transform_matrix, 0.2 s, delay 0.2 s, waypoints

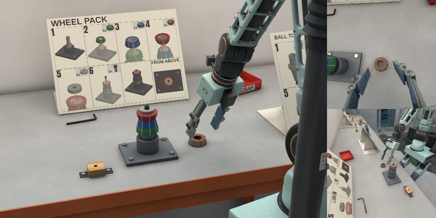R 459 -3 63, 41 3 -91, 9 -100 1, 72. Camera -646 710 734, 80 -43 -43, -47 -88 -1
matrix: 0.905 0.092 0.414 0.459 0.087 -0.996 0.030 -0.003 0.415 0.009 -0.910 0.063; gripper: 0.072

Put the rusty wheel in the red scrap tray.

matrix: 0.907 0.089 0.413 0.476 0.084 -0.996 0.030 0.000 0.414 0.008 -0.910 0.026
